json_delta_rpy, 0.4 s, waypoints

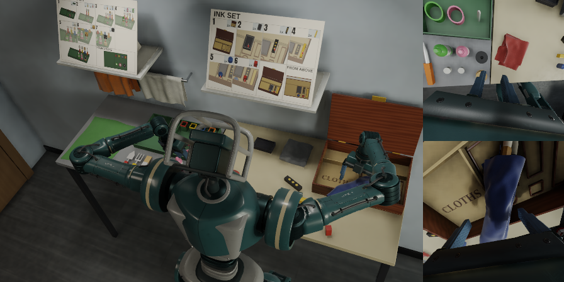R 462 -369 77, -30 9 -95, -25 -97 -1, 104. L 317 307 180, 14 -22 -97, -18 -97 19, 33. Base. Camera -568 -419 1512, 56 36 -75, 39 -91 -15

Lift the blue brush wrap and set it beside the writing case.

{"right": {"position": {"x": -9.2, "y": 2.4, "z": -28.7}}, "left": {"position": {"x": 0.0, "y": 0.1, "z": 0.2}}, "base": {"forward": 0.1, "left": 0.0, "turn_left": 0.0}}
